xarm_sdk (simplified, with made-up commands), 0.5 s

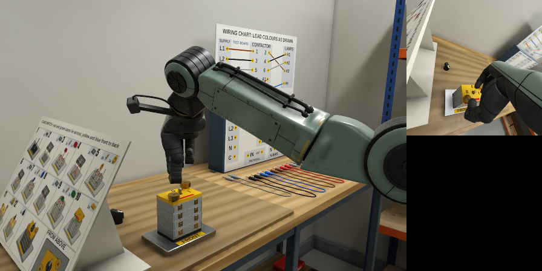R 599 316 170, 1 0 -100, 98 -21 1, 19, tips 22 29 129, 23 80 130, 8 53 90, -13 49 80. Base. Camera -62 516 399, 91 -37 -19, -37 -93 2
arm.set_servo_cartesian([598.6, 316.2, 170.4, 179.4, 0.1, 77.7])
arm.set_gripper_position(140)
arm.move_thumb(22.2, 28.5, 128.7)
arm.move_index(23.0, 80.4, 130.4)
arm.move_middle(8.0, 52.8, 89.8)
arm.move_ring(-13.5, 48.8, 80.0)
base.move(0.0, 0.0, 0.0)

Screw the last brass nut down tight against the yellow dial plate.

arm.set_servo_cartesian([599.3, 316.7, 165.6, 179.7, 0.0, 98.7])
arm.set_gripper_position(117)
arm.move_thumb(22.3, 31.3, 128.4)
arm.move_index(23.0, 79.5, 129.9)
arm.move_middle(7.8, 51.8, 89.8)
arm.move_ring(-13.5, 47.8, 80.0)
base.move(0.2, 0.0, 0.0)
